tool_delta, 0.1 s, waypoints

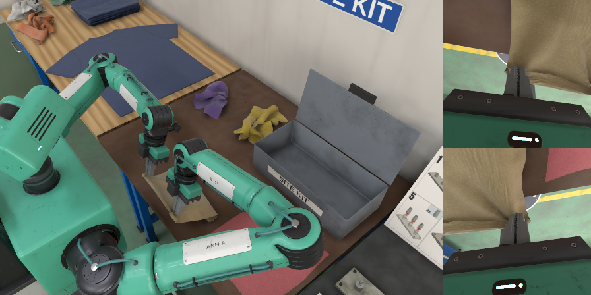R -147 909 638, -25 95 -19, 61 0 -79, 2. L -251 913 788, -24 95 -19, 62 0 -79, 2. Base. Camera 1012, -1 71 70, 100 2 0

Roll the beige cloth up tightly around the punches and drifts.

R500501501500500500498 L500500500500500500498 B500500500
